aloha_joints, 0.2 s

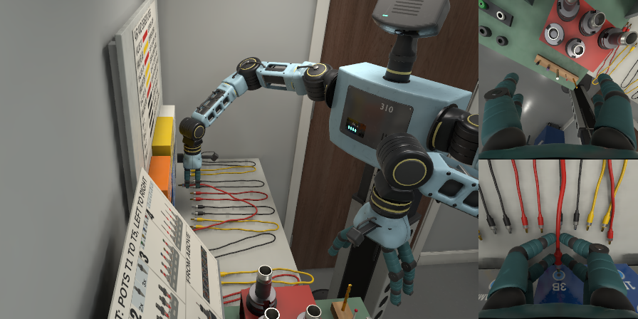R joints 60 81 -89 92 84 -62 -47, 402 -475 911, 1 0 -100, 51 86 0, 3, tips 19 -10 130, 19 9 130, -19 11 129, -19 -12 129. L joints 80 56 -63 102 -92 109 -46, 472 270 1175, 0 0 -100, 0 -100 0, 112, tips 19 66 131, 19 -66 131, -19 -66 131, -19 66 131. Torso joints 824. Base. Camera 952 484 1646, -54 -68 -49, -80 60 5
[1.402, 0.982, -1.102, 1.779, -1.597, 1.910, -0.800, 1.00, 0.019, 0.066, 0.131, 0.019, -0.066, 0.131, -0.019, -0.066, 0.131, -0.019, 0.066, 0.131, 1.050, 1.417, -1.548, 1.604, 1.460, -1.075, -0.815, 0.02, 0.019, -0.010, 0.130, 0.019, 0.009, 0.130, -0.019, 0.011, 0.129, -0.019, -0.012, 0.129, 0.824, 0.000, 0.000, 0.000]

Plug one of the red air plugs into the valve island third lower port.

[1.402, 0.981, -1.102, 1.778, -1.598, 1.910, -0.801, 1.00, 0.019, 0.066, 0.131, 0.019, -0.066, 0.131, -0.019, -0.066, 0.131, -0.019, 0.066, 0.131, 1.051, 1.414, -1.548, 1.599, 1.460, -1.076, -0.817, 0.00, 0.019, 0.009, 0.120, 0.019, -0.019, 0.113, -0.019, -0.014, 0.114, -0.019, 0.013, 0.115, 0.824, 0.000, 0.000, 0.000]
